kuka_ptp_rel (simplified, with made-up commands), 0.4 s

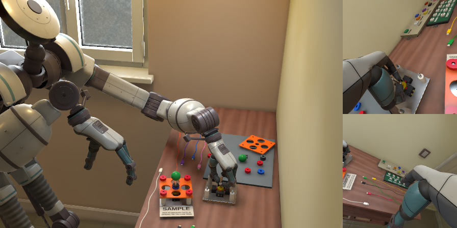R joints 83 65 -30 126 -113 98 -135, 618 -331 319, 0 0 -100, 100 0 0, 119, tips 21 -14 152, 30 130 154, 6 130 155. L joints 74 32 -45 94 43 -75 21, 830 110 45, 0 0 -100, -93 38 0, 2, tips 25 -41 133, 27 -72 135, 8 -55 83. Torso joints 466. Base. Camera 1216 -1279 1059, -35 82 -45, 92 40 1

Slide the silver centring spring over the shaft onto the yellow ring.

L: PTP_REL {A1 -0.63, A2 -0.09, A3 -0.14, A4 -0.38, A5 -0.44, A6 0.80, A7 -0.15}
L: GRIP(0.0)
